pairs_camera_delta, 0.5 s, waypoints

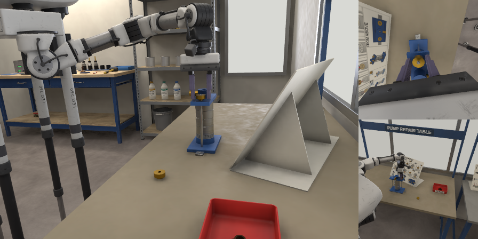R 65 -74 797, 5 97 26, -99 1 14, 36. Base. Camera 322, -5 -96 -26

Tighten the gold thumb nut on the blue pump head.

grip=-17 | base forward=+0 left=+0 turn_left=+0.0
